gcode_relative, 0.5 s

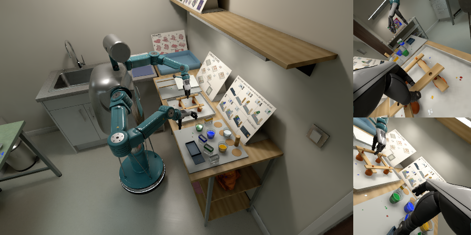R 403 -345 1072, 19 7 -98, 92 33 21, 96, tips 15 -12 123, 21 106 124, 4 106 125. L 525 43 984, 0 -1 -100, -1 100 -1, 5, tips 16 -31 124, 15 -62 126, 5 -40 64. Base. Camera 169 -1118 1832, 16 73 -66, 96 -27 -6

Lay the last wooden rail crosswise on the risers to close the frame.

T2 G91 G1 X-0.3 Y-0.1 Z-8.4 A0.0 B0.0 C-0.4 S0.0
